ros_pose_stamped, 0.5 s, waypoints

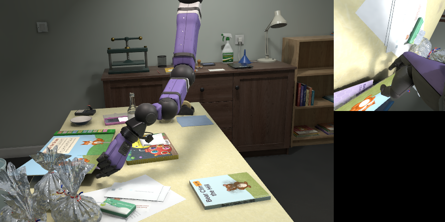R 396 453 45, 78 -37 -50, 11 87 -48, 28, tips 15 15 121, 15 80 123, 6 36 86, -9 32 78, -18 32 70. Base. Camera 270 1517 541, -9 -95 -28, -99 11 -4
pose: {position: {x: 0.3961, y: 0.4528, z: 0.0454}, orientation: {x: -0.062, y: 0.864, z: -0.247, w: 0.434}}
gripper: {position: 0.0280}
thumb: {thumb_x: 0.0147, thumb_y: 0.0153, thumb_z: 0.1214}
index: {index_x: 0.0151, index_y: 0.0802, index_z: 0.1227}
middle: {middle_x: 0.0061, middle_y: 0.0363, middle_z: 0.0865}
ring: {ring_x: -0.0087, ring_y: 0.0318, ring_z: 0.0779}
little: {little_x: -0.0185, little_y: 0.0322, little_z: 0.0698}
base: {forward: 0.0000, left: 0.0000, turn_left: 0.000}

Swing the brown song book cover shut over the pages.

pose: {position: {x: 0.4203, y: 0.4425, z: 0.0753}, orientation: {x: -0.028, y: 0.873, z: -0.224, w: 0.432}}
gripper: {position: 0.0229}
thumb: {thumb_x: 0.0147, thumb_y: 0.0193, thumb_z: 0.1214}
index: {index_x: 0.0151, index_y: 0.0732, index_z: 0.1227}
middle: {middle_x: 0.0060, middle_y: 0.0367, middle_z: 0.0855}
ring: {ring_x: -0.0087, ring_y: 0.0308, ring_z: 0.0769}
little: {little_x: -0.0182, little_y: 0.0324, little_z: 0.0700}
base: {forward: -0.0003, left: 0.0000, turn_left: 0.000}
